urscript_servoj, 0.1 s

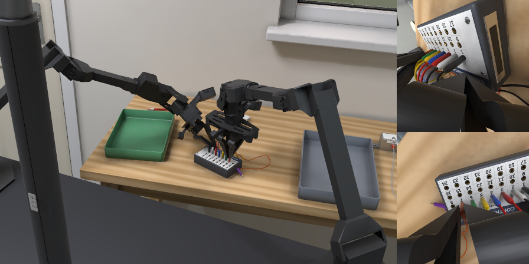R joints 47 37 73 -4 68 67, 419 -100 56, 7 -2 -100, 31 95 0, 5. L joints 39 52 65 64 48 -47, 464 -38 42, -7 -80 -59, 70 38 -60, 0. Camera -686 -433 809, 80 31 -51, 38 -93 3
servoj([0.8240, 0.6462, 1.2806, -0.0659, 1.1830, 1.1650]) # right
rq_move(237) # right
servoj([0.6881, 0.9099, 1.1262, 1.1192, 0.8334, -0.8166]) # left
rq_move(255) # left

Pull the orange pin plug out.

servoj([0.8242, 0.6415, 1.2721, -0.0663, 1.1978, 1.1650]) # right
rq_move(255) # right
